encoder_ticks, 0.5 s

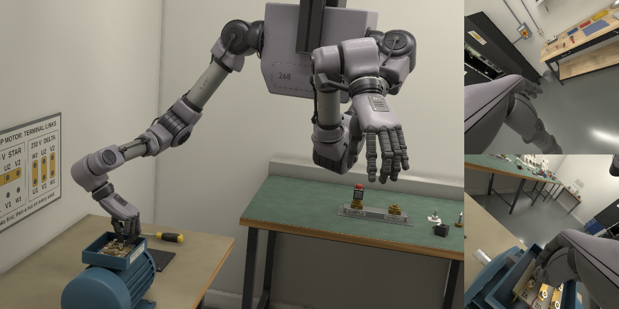R joints 6 31 79 65 -101 -111, 351 -402 215, 0 0 -100, -30 95 0, 5, tips 15 37 124, 21 57 125, 5 57 125, -11 40 66, -27 37 60. L joints 42 -13 102 -36 -110 20, 565 263 599, 0 0 -100, -80 -61 0, 96, tips 15 12 123, 26 -105 124, 5 -106 125, -16 -106 122, -40 -102 103. Torso joints 719. Base. Camera 1638 436 883, -89 -37 -26, -40 91 7
2114,2402,2946,2792,904,784,5,15,37,124,21,57,125,5,57,125,-11,40,66,-27,37,60,2523,1902,3208,1635,800,2278,96,15,12,123,26,-105,124,5,-106,125,-16,-106,122,-40,-102,103,719,0,0,2048

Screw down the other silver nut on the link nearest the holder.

2086,2422,2969,2830,958,851,0,16,51,120,20,50,123,5,49,122,-11,40,64,-27,38,57,2522,1902,3208,1635,800,2278,96,15,12,123,26,-105,124,5,-106,125,-16,-106,122,-40,-102,103,719,0,0,2048
